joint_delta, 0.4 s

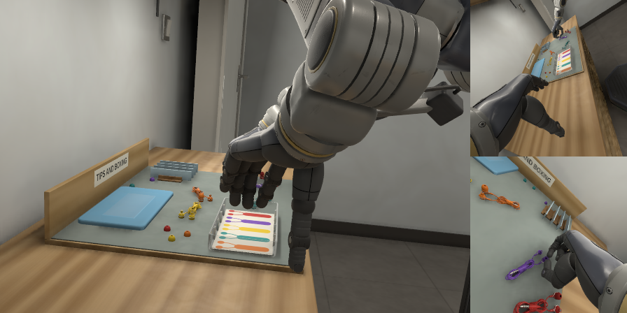R joints 84 65 -106 115 36 -55 43, 448 -278 23, 4 1 -100, 100 3 4, 0, tips 18 34 107, 19 55 107, 7 44 66, -10 41 59, -21 40 54. L joints 15 107 113 90 -95 -115 -164, 349 393 146, 8 -18 -98, -40 89 -20, 96, tips 15 12 123, 21 -106 124, 4 -106 125, -13 -107 122, -28 -104 102. Torso joints 509. Base. Camera 352 852 313, 10 -97 -21, -99 -11 8

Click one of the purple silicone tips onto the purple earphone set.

R502493491493492506499500t502515492i503487492m500501497r499501497l500501497 L499500500499500500502500 B500500500
